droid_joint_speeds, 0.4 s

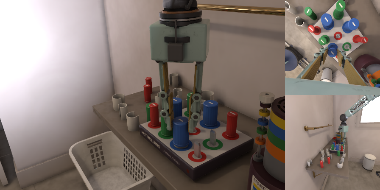R joints 17 60 63 -1 58 -58, 985 -303 113, -1 -1 -100, 66 -75 0, 41. Torso joints 153. Camera 635 -748 439, 44 80 -41, 86 -51 -7

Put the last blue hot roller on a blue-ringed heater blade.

[0.00, 0.01, 0.01, 0.00, -0.01, 0.00, 0.82, 0.000]
